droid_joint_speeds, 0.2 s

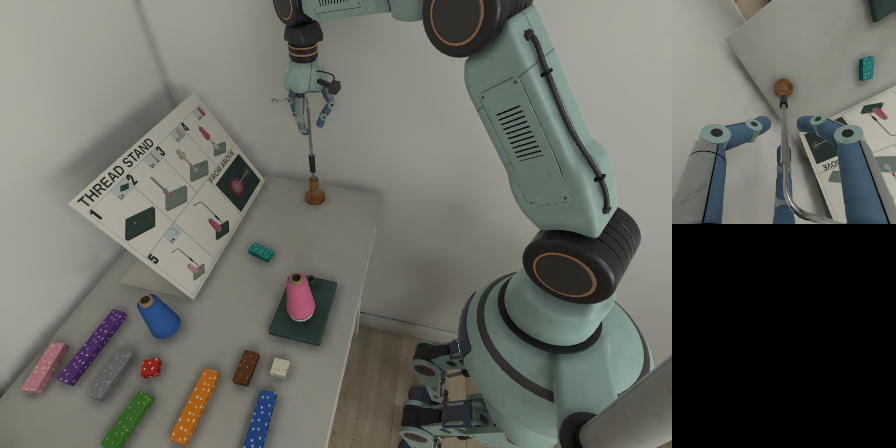R joints 26 28 70 4 75 -61, 512 -242 239, -1 1 -100, 82 57 0, 36, tips 0 -26 146, 22 13 147, -22 13 147. Torso joints 271. Base. Camera 209 419 668, 23 -64 -73, -94 -33 -1

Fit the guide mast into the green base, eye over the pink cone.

[-0.01, 0.05, 0.16, 0.00, -0.21, -0.01, 0.80, 0.000, 0.013, 0.000, -0.011, -0.006, 0.000, 0.015, -0.008, 0.000, 0.000, 0.000, 0.000, 0.00]
